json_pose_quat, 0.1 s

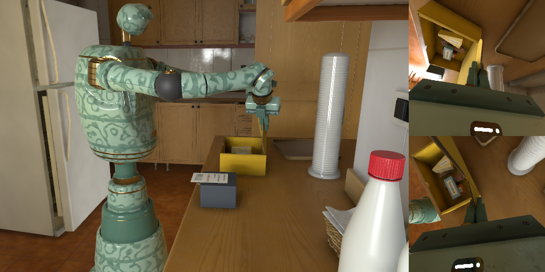R 619 -185 203, 13 46 -88, 97 -25 1, 2. L 619 131 200, 13 -45 -88, 97 26 1, 2. Base. Camera 550 -1293 451, -13 96 -25, 99 14 0
{"right": {"position": [0.619, -0.185, 0.203], "rotation": [0.146, -0.766, -0.595, -0.196], "gripper": 0.002}, "left": {"position": [0.619, 0.131, 0.200], "rotation": [0.197, 0.591, 0.769, -0.144], "gripper": 0.002}, "base": [0.000, 0.000, 0.000]}

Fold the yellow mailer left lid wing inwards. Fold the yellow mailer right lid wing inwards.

{"right": {"position": [0.612, -0.183, 0.201], "rotation": [0.136, -0.811, -0.531, -0.205], "gripper": 0.003}, "left": {"position": [0.612, 0.128, 0.199], "rotation": [0.208, 0.525, 0.815, -0.128], "gripper": 0.003}}
